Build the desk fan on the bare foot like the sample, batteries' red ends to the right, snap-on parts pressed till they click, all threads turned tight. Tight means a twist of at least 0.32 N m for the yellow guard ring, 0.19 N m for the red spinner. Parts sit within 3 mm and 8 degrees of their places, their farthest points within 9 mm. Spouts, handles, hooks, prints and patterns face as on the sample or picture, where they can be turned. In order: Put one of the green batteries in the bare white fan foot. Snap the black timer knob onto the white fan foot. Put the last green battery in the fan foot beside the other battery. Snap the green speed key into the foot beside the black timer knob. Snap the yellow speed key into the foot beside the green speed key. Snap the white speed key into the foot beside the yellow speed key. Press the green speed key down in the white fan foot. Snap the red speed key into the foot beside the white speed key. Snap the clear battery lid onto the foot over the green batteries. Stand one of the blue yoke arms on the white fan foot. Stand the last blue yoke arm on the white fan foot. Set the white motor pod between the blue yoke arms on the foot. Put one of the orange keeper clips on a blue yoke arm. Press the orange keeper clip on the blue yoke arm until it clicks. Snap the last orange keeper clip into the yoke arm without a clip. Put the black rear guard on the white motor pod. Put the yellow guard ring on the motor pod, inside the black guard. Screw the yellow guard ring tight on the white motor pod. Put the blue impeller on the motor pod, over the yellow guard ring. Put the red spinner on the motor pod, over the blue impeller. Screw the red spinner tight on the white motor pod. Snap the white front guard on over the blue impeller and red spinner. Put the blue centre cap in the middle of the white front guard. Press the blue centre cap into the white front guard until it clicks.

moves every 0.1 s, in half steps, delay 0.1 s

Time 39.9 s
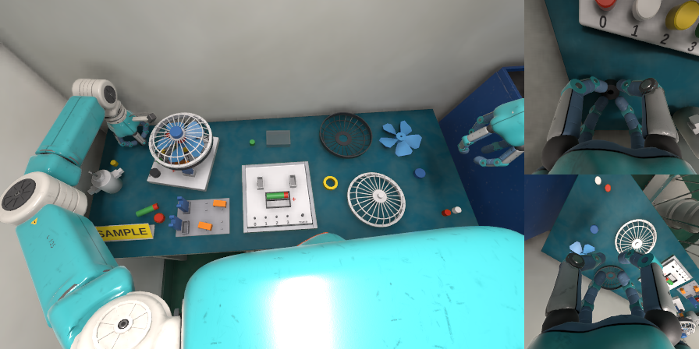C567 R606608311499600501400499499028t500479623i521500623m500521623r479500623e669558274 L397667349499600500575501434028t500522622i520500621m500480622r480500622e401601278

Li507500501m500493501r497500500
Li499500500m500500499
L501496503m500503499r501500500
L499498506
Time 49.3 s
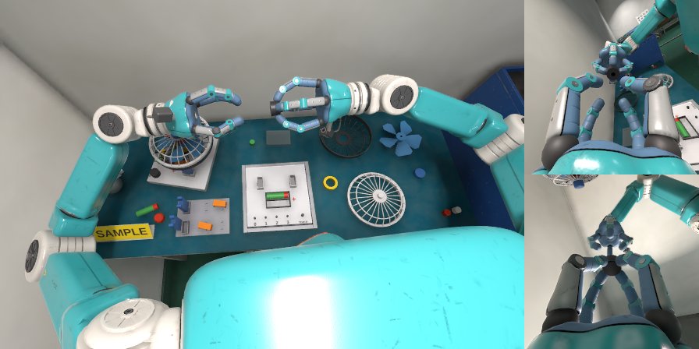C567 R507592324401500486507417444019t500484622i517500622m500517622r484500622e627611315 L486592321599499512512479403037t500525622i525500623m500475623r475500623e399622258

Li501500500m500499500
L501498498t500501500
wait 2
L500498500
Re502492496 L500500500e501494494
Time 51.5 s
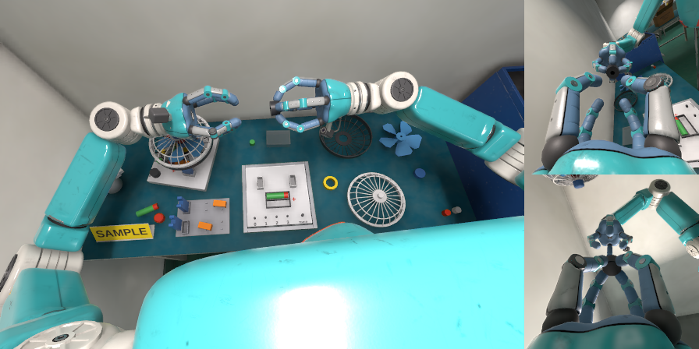C567 R507592324401500486507417444019t500484622i517500622m500517622r484500622e625604303 L485592320599499512512479403040t500527623i526500623m500474623r473500623e405609249

hold
hold
R504504493501502498500 L491500495i501500500m500499500
R508514484504502497500 L480508490501500503500
R514526473511500492500 L462520483502500510500
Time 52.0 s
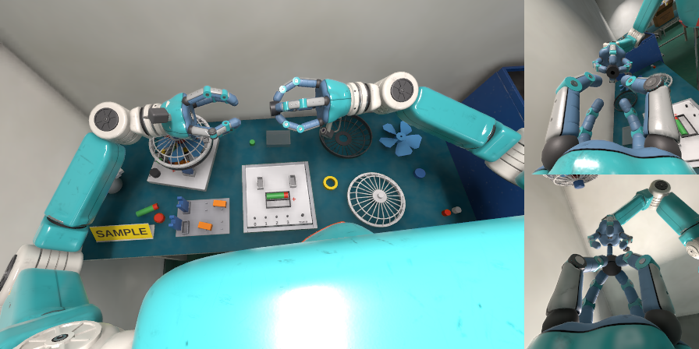C567 R507592324401501486507417444019t500484622i517500622m500517622r484500622e625604303 L484593320599499512512479403040t500527623i526500623m500474623r473500623e405608248

R518538464521498486500 L445530476505502521500
R520544461534496477500 L434536471507506535500
R521544459542494470500 L432538470510508547500
R519540463546490467500 L433536473510512555500
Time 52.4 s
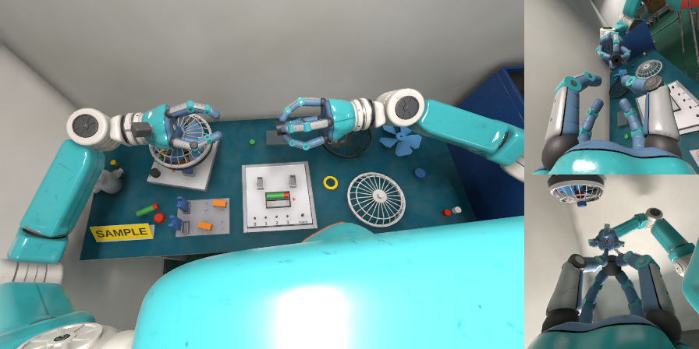C567 R510601317402513487499426432019t500484622i517500622m500517622r484500622e631601302 L473600316598514511513484402041t500527623i527500623m500473623r473500623e399604242

R515536465547486465500 L437532475510516559500
R514532469547484465500 L443528475509520558500
R515530471545482465500 L446528477507522557500
R514530473545478465500 L448528478507524557500
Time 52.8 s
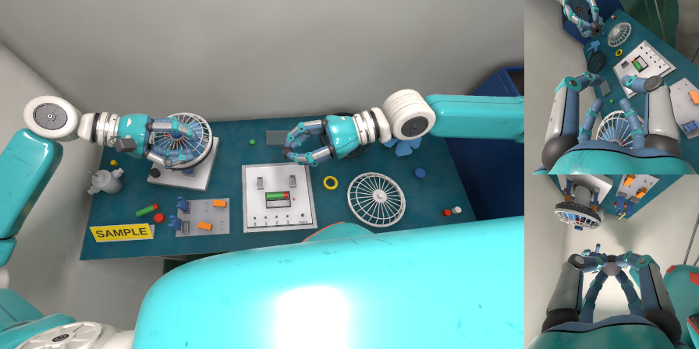C567 R514610310410542487492455411019t500484622i517500622m500517622r484500622e634587310 L459608310585552503506496400041t500527623i527500623m500473623r473500623e390589241

R511528474542476465500 L448530478505526556500
R511528474540472464500 L446530477501526556500
R512526472539470464500 L446532475497528555500
R512526472534468464500 L443534475496530552500
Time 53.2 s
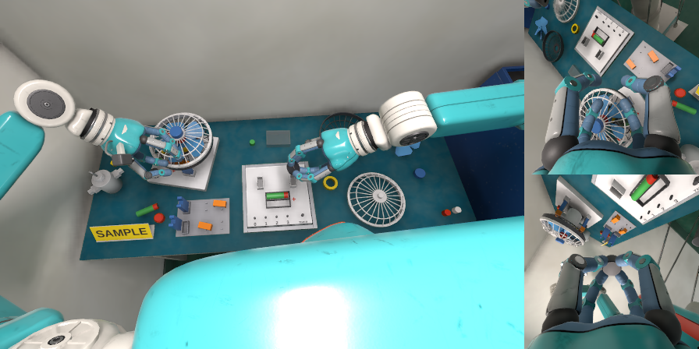C567 R517618304426567490501486401019t500484622i517500622m500517622r484500622e628579315 L447616305556583492488498401041t500527623i527500623m500473623r473500623e387578244

R512528472532466464500 L438538473493530548500
R512530472530462464500 L429546468493526541500
R510530471528462463500 L422554467494520533500
R509532473524460461500 L421564469496512521500
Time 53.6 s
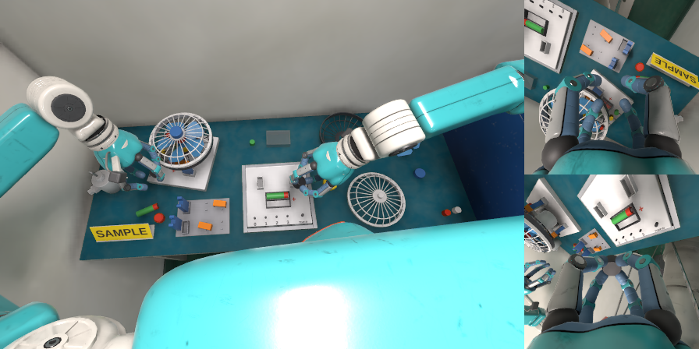C567 R520624300446584493521506402019t500484622i517500622m500517622r484500622e616571322 L434624300524595481471488405041t500527623i527500623m500473623r473500623e386574247

R509536473522460462500 L428574470497506510500
R511544474519458463500 L438588477
R511550474515458463500 L452594484
R511564474512462463500 L467590490
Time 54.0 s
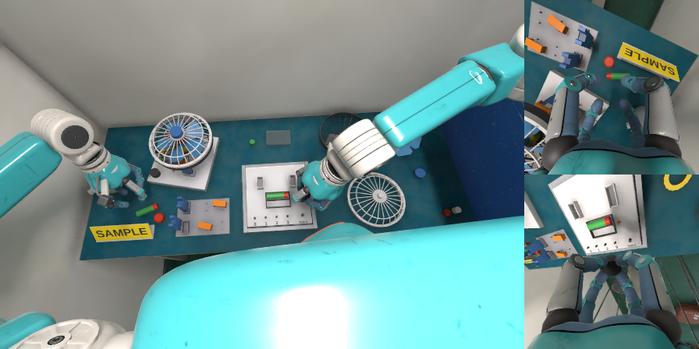C567 R523634294477597498555511417019t500484622i517500622m500517622r484500622e599565325 L416642294510597477465481408041t500527623i527500623m500473623r473500623e385575240

R509574478509468469500 L479576496
R505576485505480482500 L489554499
R504570493501492494500 L494530499
R502552496 L499512497
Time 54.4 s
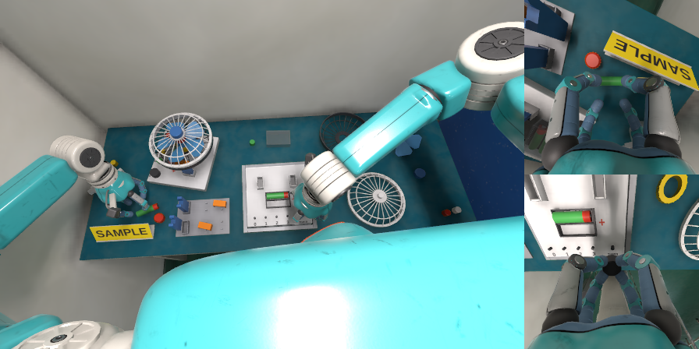C567 R525649289499600501574501433019t500484622i517500622m500517622r484500622e584570323 L411659293511597477465482408041t500527623i527500623m500473623r473500623e387583239

R501530498500500500500 L501502498
R501512498
hold
R501498498500500500500
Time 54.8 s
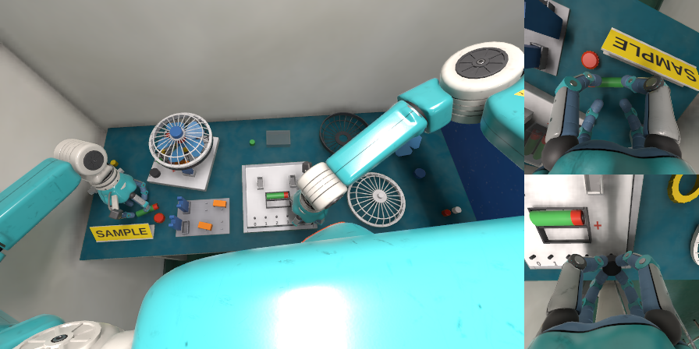C567 R525657289500600501575501434019t500484622i517500622m500517622r484500622e583575321 L411661292510597477465482408041t500527623i527500623m500473623r473500623e387584239

hold
hold
R498496499
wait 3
R500500500
R500502500
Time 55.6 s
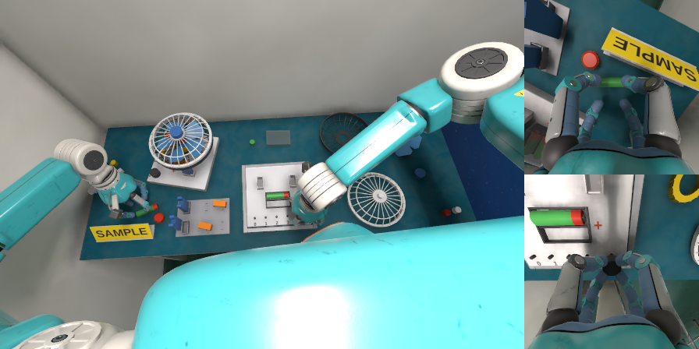C567 R525657289500600501575501434019t500484622i517500622m500517622r484500622e583575321 L411661293510597477465482408041t500527623i527500623m500473623r473500623e387584239

R500504500497498501500i462499468m500462467r538499468
R499504502
R499506502
R498508499
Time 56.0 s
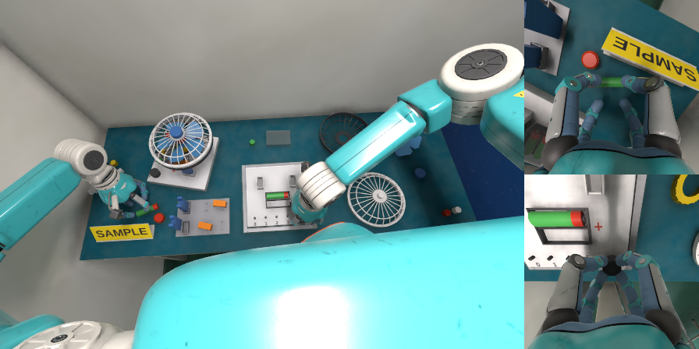C567 R525658290500600500575500434019t500484622i517500622m500517622r484500622e583576321 L411661293510597477465482408041t500527623i527500623m500473623r473500623e387584239

R499508497
R501508498
R501510498
R501514498
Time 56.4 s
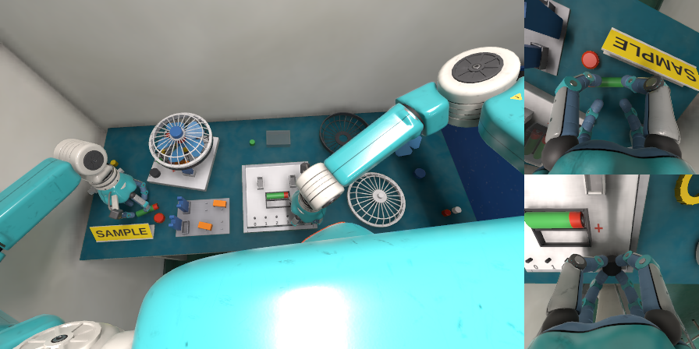C567 R525660290500600500576500434019t500484622i517500622m500517621r484500622e583577321 L411661293510597477465482408041t500527623i527500623m500473623r473500623e387584239

R503516499
R503516499i463499468m500463468r538499467
R502512501i463499469r538499468
R502516501i463499469m500463469r538499468
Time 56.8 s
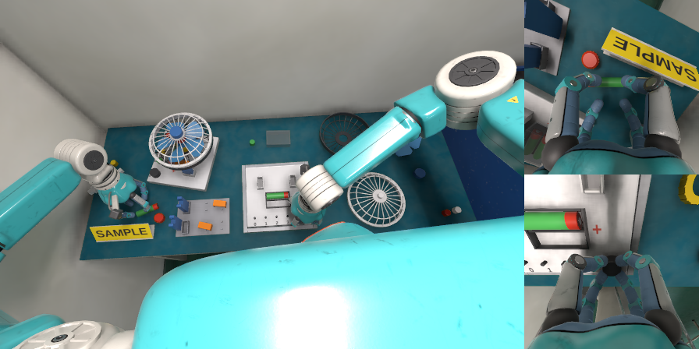C567 R525662290500600500576500434019t500484622i517500621m500517621r484500622e583578320 L411661293510597477465482408041t500527623i527500623m500473623r473500623e387584239

R503520499i462500468m500463468r538500467
R504524500
R504528500
R504530500
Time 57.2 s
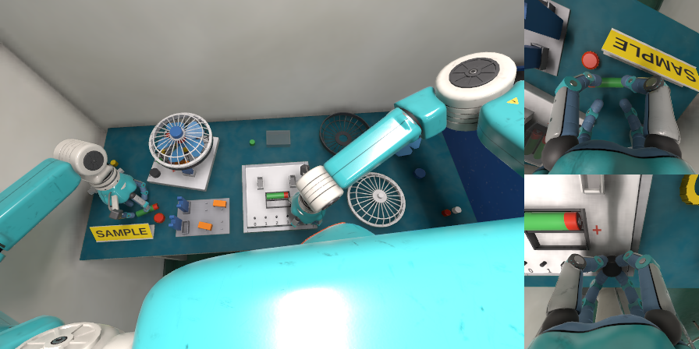C567 R525663290499600500576501435019t500484621i517500621m500517621r484500621e583579320 L411661292510597477465482408041t500527623i527500623m500473623r473500623e387584239

R502498501
hold
hold
hold
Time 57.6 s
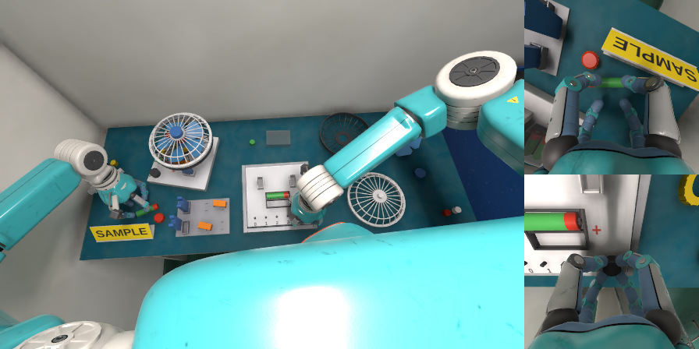C567 R525663290500600500576500435019t500484621i517500621m500517621r484500621e583578320 L411661293510597477465482408041t500527623i527500623m500473623r473500623e387584239

hold
hold
R503500499t500519488i472500481m500472482r528500481 L501504498
Rt500505498i492500497m500492497r508500497 L500512496
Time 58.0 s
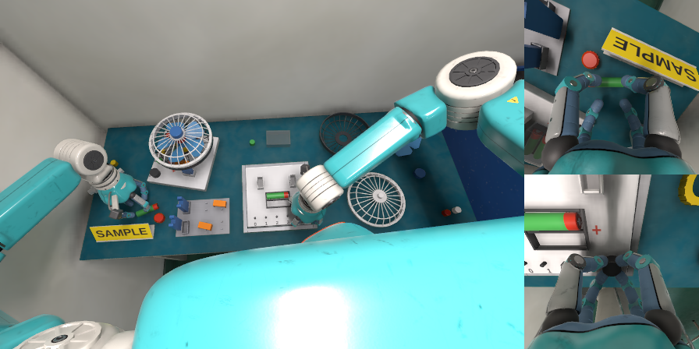C567 R525663290500600500576500435019t500484621i517500621m500517621r484500621e583578320 L411661293510597477465482408041t500527623i527500623m500473623r473500623e387584239

Rt500499500i501500500m500501500r499500500 L501524494
R501500498t500498500i502500500m500502500r498500500 L504530493502502501500
Rt500497500i503500500m500503500r498500500 L504526493
Rt500495500i505500500m500505500r495500500 L503516495t500496500i496500500m500504500r505500500
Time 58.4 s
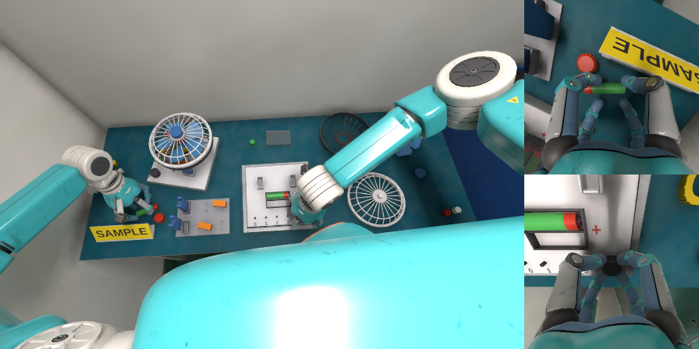C567 R525663290500600500576500434025t500481622i519500622m500519621r481500622e583578320 L411666291510597477465482408041t500527623i527500623m500473623r473500623e388586239

R500496500t500492501i507500501m500507501r492500501 L502508496i495500500m500505500
R500496500t500494501i506500501 Lt500499500i499500500m500501500r502500499
Ri504500501 Lt500494498i490500496m500510496r511500496
R501494498m500503501 Lt500498500i498500500m500502500r501500500
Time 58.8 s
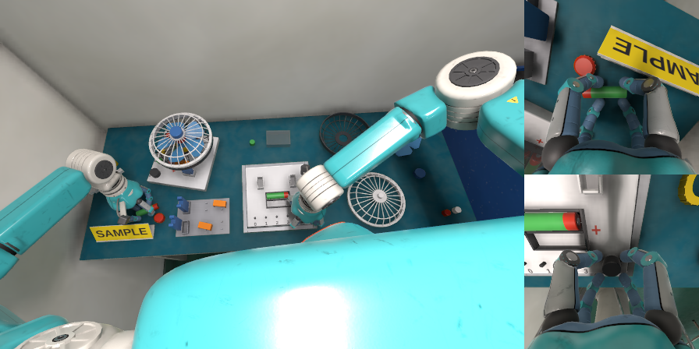C567 R525663290500600500576500434038t500474623i526500623m500525622r474500623e583578320 L412668291510597478464482408034t500524623i524500623m500476623r478500623e389588238

R501484498m500502501 L499498502t500495498i492500497m500508497r507500497
R504474500i501500500 L497498505t500494497i490500496m500510496r510500496
R523474507t500499500 L495498509505500503500t500495498i492500497m500507497r508500497
R547478513500504500500t500504500i496500500m500496500r504500500 L494498512512500506500t500499500i497500499m500503499r503500499
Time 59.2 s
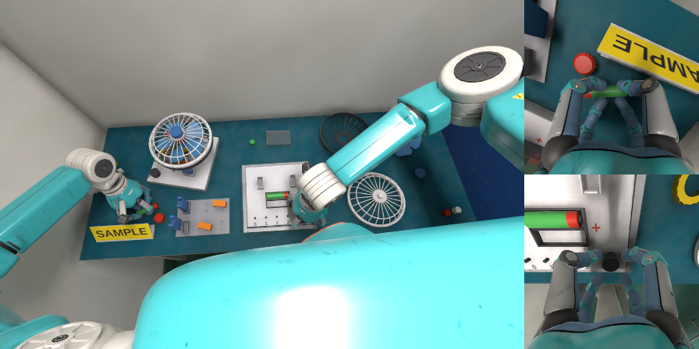C567 R526659290500600500575500434041t500473623i527500623m500527623r473500623e584577321 L411668292510597478465483408023t500519621i518500621m500482621r484500621e389588239

R578480519500514500500m500495500 L495500511519500507500m500502500r502500500
R602480525500526500500t500504500i495500500m500495500r505500500 L495500509522500509500i498500500r501500500
R613480528498538499500t500502499i496500499m500496499r504500499 L496500507521500511500t500500501m500501500
R617480530498548499500t500511495i484500493m500484493r516500493 L495502509518500509500i499500500
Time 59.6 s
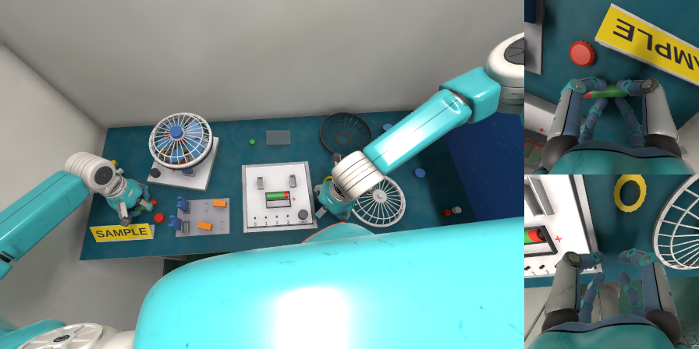C567 R544655295499600500566500425032t500477623i523500623m500523623r477500623e600571324 L410668294504600491465493406023t500519621i518500622m500482622r484500621e388587236

R621480532501554498500t500502500i496500499m500496499r504500499 L494502508512500506500t500501500m500499500r499500500
R619480531501554498500t500508497i488500495m500488495r512500495 L495502506509500505500t500501500i501500500m500498500
R619480531499552497500t500497502i503500502m500503502r497500502 Lm500498501r498500501
R617480530498544499500t500496502i507500503m500507503r493500503
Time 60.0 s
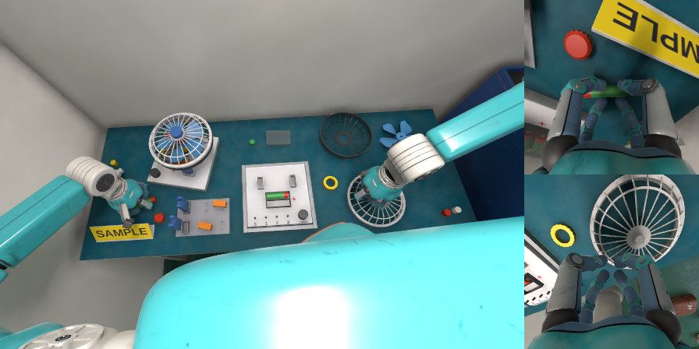C567 R570651301500600500532500405015t500484620i512500619m500512619r488500619e629565319 L409668296499600500465500406026t500520622i519500622m500481622r483500621e387586234

R609482528500530500500i509500504r491500504 Lm500501500r501500500
R596484524500518500500 Lm500501499r501500499
R566488516 L501492498t500502500i501500500m500499499r499500499
R541492512501502498500 L500484500501502498500t500503500i503500500m500497500r497500500
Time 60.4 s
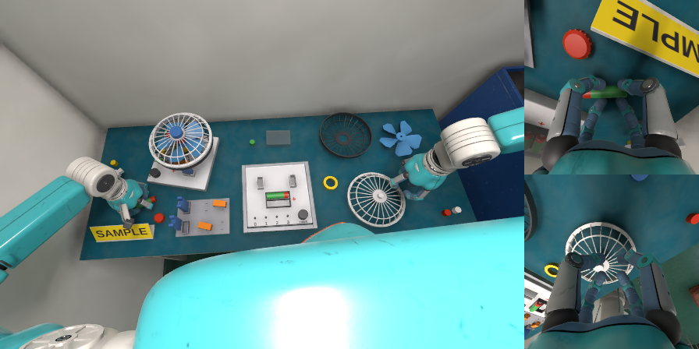C567 R590648306499600499513499401027t500479623i520500623m500520623r480500623e651555305 L409669296499600500465500406027t500521622i520500622m500481622r482500622e387586233

R517494506 L500476500500512500500t500504500i504500500m500496500r496500500
L502474501500526500500t500512501i513500501m500487501r485500501
R500498500 L504478502500540500500t500519501i520500501m500480501r478500501
L504486500500550500500m500482501r481500501
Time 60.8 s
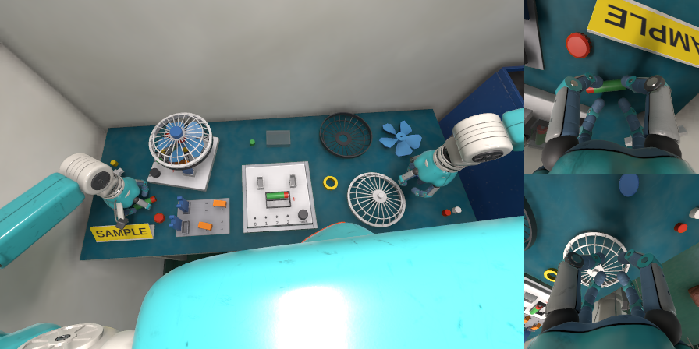C567 R596647308500600500512500401028t500479623i521500623m500521623r479500623e655553302 L409665296500600500457500410038t500527622i525500622m500476622r477500622e386583233

R501498498 L504490500500554500500i511500500
L505492503500554500500r494500500
L505492503500552500500i503500500m500497500
L504490500500550500500t500501500
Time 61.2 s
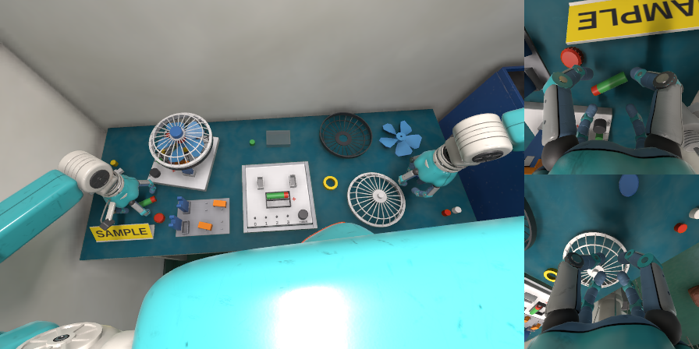C567 R596647308500600500512500401028t500479623i521500623m500521623r479500623e655553302 L410663297500600500423500436071t500542623i542500623m500458623r458500623e386581235

L504490500500538500500
L504492500500524500500
L504494500500512500500
hold
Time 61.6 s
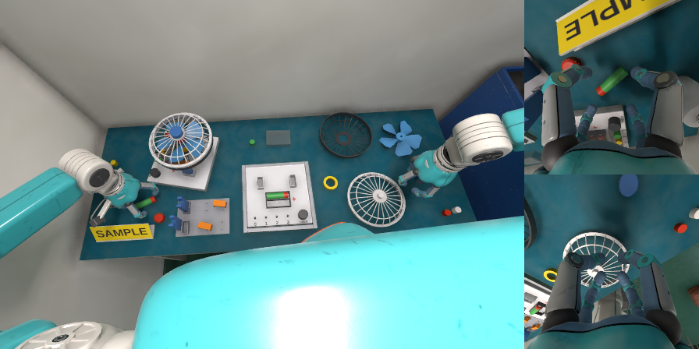C567 R596647308500600500512500401028t500479623i521500623m500521623r479500623e655553302 L411661297500600500410500457072t500543623i543500623m500457623r457500623e385579235

L500498500
L500498500500500500500
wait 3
L501504498
L499510497
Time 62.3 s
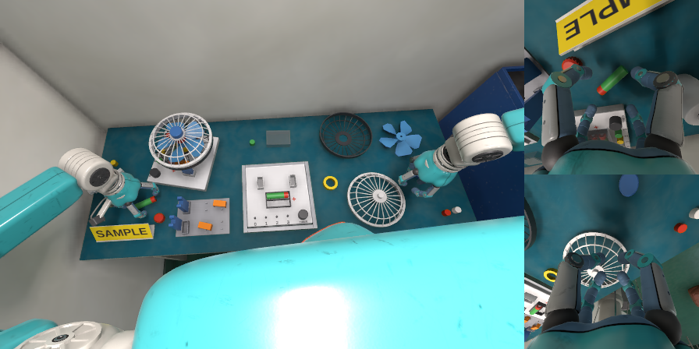C567 R596647308500600500512500401028t500479623i521500623m500521623r479500623e655553302 L411661297500600500409500458072t500543623i543500623m500457623r457500623e385579236

L499520497500496500500
L499526497499494502500
L501524498
L500516500t500496500i496500500m500504500r504500500
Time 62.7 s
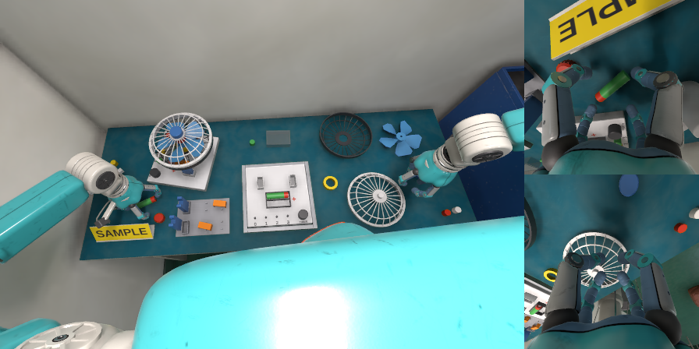C567 R596647308500600500512500401028t500479623i521500623m500521623r479500623e655553302 L411666297499600500410499456072t500543623i543500623m500457623r457500623e386582236

Lt500488500i488500500m500512500r512500500
L501500498t500491499i487500498m500513498r513500498
Lt500498500i498500500m500502500r502500500
Lt500498500i498500500m500502500r502500500
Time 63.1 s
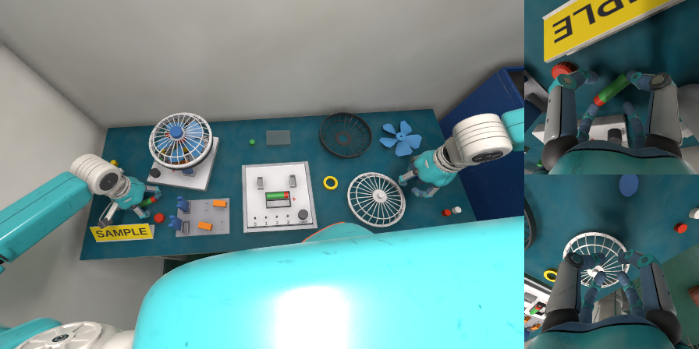C567 R596647308500600500512500401028t500479623i521500623m500521623r479500623e655553302 L411668297499600500410499456059t500536623i534500623m500464623r466500623e387583236

Lt500483495i481500494m500521493r519500494
Lt500471488i463500482m500539482r536500482
Lt500466483i461500475m500546473r539500475
Lt500471487i481500489m500541479r519500489
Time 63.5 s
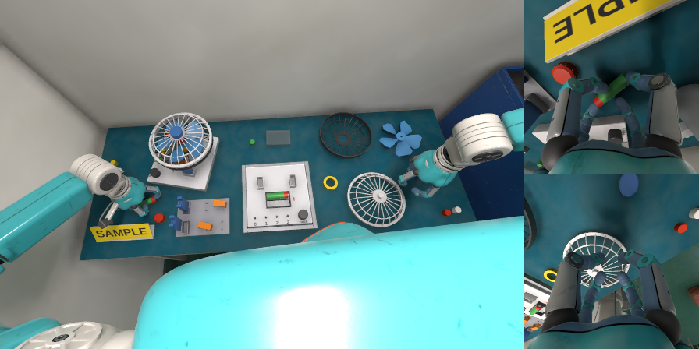C567 R596647308500600500512500401028t500479623i521500623m500521623r479500623e655553302 L411668297499600500410499456056t500534623i509500613m500465623r491500613e387583236

Lt500477491i503500504m500534485r498500504
Lt500483495i509500508m500526491r491500508
Lt500488497i514500508m500520494r486500508
Lt500491498i515500507m500515497r485500507
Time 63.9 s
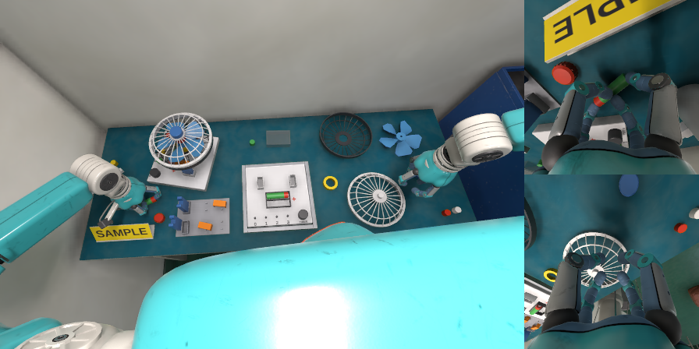C567 R596647308500600500512500401028t500479623i521500623m500521623r479500623e655553302 L411668297499600500410499456056t500534623i509500615m500465623r491500615e387583236

Lt500492498i511500504m500513497r489500504
L501486498t500487497i501500500m500518495r499500500
L501470498t500483495i492500496m500524492r508500496
L500444500t500481493i488500494m500528490r512500494
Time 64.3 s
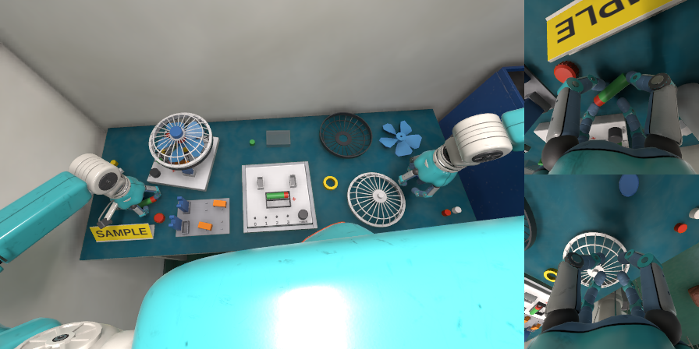C567 R596647308500600500512500401028t500479623i521500623m500521623r479500623e655553302 L411666297499600500410499456057t500535623i520500620m500464623r480500620e387583236

L500422500r509500496
L508410497500502500500t500483494i498500499m500526491r502500499
L521414495501506498500t500484495i503500502m500524492r497500502
L546432490501508498500t500485496i505500503m500523493r495500503
